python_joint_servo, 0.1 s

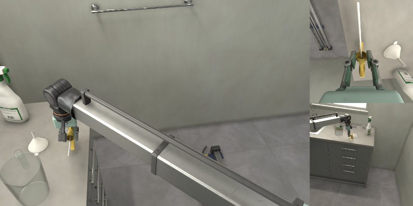R joints 46 93 283 264 -2 -86 43, 763 -753 225, 6 -13 -99, 100 1 6, 28. Torso joints 668. Camera 564 -11 963, -12 -76 -64, -98 17 -2
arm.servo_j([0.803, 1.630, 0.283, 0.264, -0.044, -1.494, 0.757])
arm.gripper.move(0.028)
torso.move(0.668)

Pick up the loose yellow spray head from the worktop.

arm.servo_j([0.850, 1.636, 0.242, 0.223, -0.011, -1.260, 0.617])
arm.gripper.move(0.000)
